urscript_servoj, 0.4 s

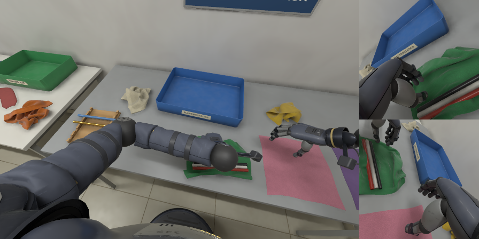R joints 5 71 -12 107 96 -56 -41, 458 -343 132, 5 6 -100, 60 80 8, 80, tips 15 0 124, 21 94 125, 4 94 125, -12 95 121, -28 95 107. L joints 56 5 -91 108 18 -107 100, 411 -74 85, 3 1 -100, -99 -12 -3, 21, tips 16 -29 125, 21 -65 125, 4 -65 126, -13 -65 121, -28 -67 110. Torso joints 787. Base. Head 10 52. Camera 124 13 642, 60 11 -79, 17 -98 0
servoj([0.0882, 1.2367, -0.2086, 1.8684, 1.6719, -0.9711, -0.7194]) # right
rq_move(43) # right
set_thumb([0.015, 0.000, 0.124]) # right
set_index([0.021, 0.094, 0.125]) # right
set_middle([0.004, 0.094, 0.125]) # right
set_ring([-0.012, 0.095, 0.121]) # right
set_little([-0.028, 0.095, 0.107]) # right
servoj([0.9727, 0.0818, -1.5828, 1.8809, 0.3117, -1.8702, 1.7428]) # left
rq_move(200) # left
set_thumb([0.016, -0.029, 0.125]) # left
set_index([0.021, -0.065, 0.125]) # left
set_middle([0.004, -0.065, 0.126]) # left
set_ring([-0.013, -0.065, 0.121]) # left
set_little([-0.028, -0.067, 0.110]) # left
set_torso([0.787])
set_base([0.000, 0.000, 0.0000])
set_head([0.1753, 0.9092])

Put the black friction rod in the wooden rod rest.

servoj([0.0898, 1.2363, -0.2093, 1.8693, 1.6707, -0.9714, -0.7178]) # right
rq_move(42) # right
set_thumb([0.015, -0.001, 0.124]) # right
servoj([0.9071, -0.0590, -1.6454, 1.6657, 0.2468, -1.7850, 1.7728]) # left
rq_move(199) # left
set_thumb([0.016, -0.028, 0.125]) # left
set_head([0.1768, 0.9088])
